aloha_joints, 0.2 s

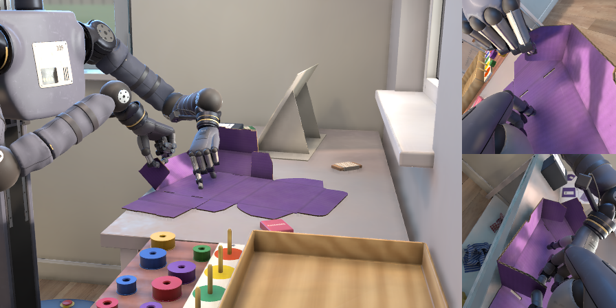R joints 41 25 -56 120 48 -74 -24, 431 19 65, 35 -1 -94, 2 100 0, 0, tips 19 35 107, 19 53 109, 7 45 63, -10 42 56, -22 42 51. L joints 32 40 -41 108 66 -68 -41, 491 131 13, 20 3 -98, -17 98 0, 64, tips 10 8 124, 11 -98 125, 6 -45 62, -10 -43 56, -22 -42 51. Torso joints 635. Base. Camera 1200 -1144 436, -43 87 -24, 89 45 0
[0.562, 0.706, -0.712, 1.876, 1.158, -1.186, -0.721, 0.67, 0.010, 0.008, 0.124, 0.011, -0.098, 0.125, 0.006, -0.045, 0.062, -0.010, -0.043, 0.056, -0.022, -0.042, 0.051, 0.715, 0.441, -0.982, 2.090, 0.832, -1.293, -0.414, 0.00, 0.019, 0.035, 0.107, 0.019, 0.053, 0.109, 0.007, 0.045, 0.063, -0.010, 0.042, 0.056, -0.022, 0.042, 0.051, 0.635, 0.000, 0.000, 0.000]

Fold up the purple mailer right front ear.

[0.547, 0.697, -0.728, 1.823, 1.163, -1.175, -0.760, 0.52, 0.015, -0.015, 0.127, 0.015, -0.080, 0.129, 0.006, -0.045, 0.062, -0.010, -0.043, 0.056, -0.021, -0.041, 0.052, 0.721, 0.434, -0.982, 2.073, 0.840, -1.293, -0.420, 0.11, 0.018, 0.026, 0.107, 0.017, 0.065, 0.108, 0.007, 0.044, 0.068, -0.010, 0.042, 0.059, -0.021, 0.040, 0.053, 0.633, 0.000, 0.000, 0.000]
